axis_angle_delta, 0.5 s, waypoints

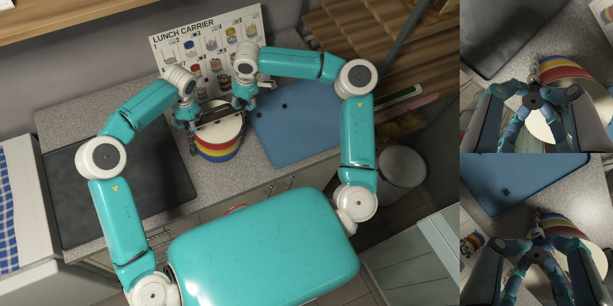R 483 -161 208, 0 0 -100, -28 96 0, 20, tips 0 -16 122, 16 0 122, 0 17 122, -17 0 122. L 480 30 208, 0 0 -100, 100 7 0, 19, tips 0 15 121, 20 0 122, 0 -18 122, -13 0 121. Base. Camera -93 126 1156, 40 -17 -90, -38 -93 0

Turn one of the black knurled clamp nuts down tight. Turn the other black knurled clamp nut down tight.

right position: 0.1 0.0 0.0; rotation: 0.00 0.00 -1.00 68.3; gripper: 0.5; thumb: 0.0 3.1 -2.4; index: -4.1 0.0 -3.9; middle: 0.0 -4.2 -4.0; ring: 4.2 0.0 -4.1
left position: -0.1 0.3 -0.2; rotation: 0.00 0.00 -1.00 68.1; gripper: 0.4; thumb: 0.0 -3.0 -2.5; index: -4.4 0.0 -4.0; middle: 0.0 4.2 -4.1; ring: 3.8 0.0 -3.8
